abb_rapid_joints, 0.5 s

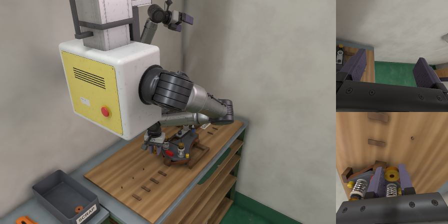R joints 58 8 -117 109 48 -75 -88, 242 33 142, 0 0 -100, -39 92 0, 27. L joints 59 13 -17 109 34 -90 43, 624 128 691, 82 -42 -39, -20 -85 49, 94. Torso joints 634. Base. Camera -518 -653 972, 68 53 -51, 61 -79 -1
T_ROB_R: MoveAbsJ [57.7,7.8,-117.2,108.6,47.8,-74.9,-88.3], vmax, fine, tool0;
T_ROB_R: g_MoveTo 27.2;
T_ROB_L: MoveAbsJ [59.1,12.7,-16.9,108.7,33.8,-90.2,43.1], vmax, fine, tool0;
T_ROB_L: g_MoveTo 94.0;
Set_torso [633.8];
Set_base [0.0,0.0,0.0];

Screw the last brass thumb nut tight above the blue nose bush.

T_ROB_R: MoveAbsJ [69.1,12.0,-111.0,104.3,62.5,-72.0,-106.4], vmax, fine, tool0;
T_ROB_R: g_MoveTo 22.3;
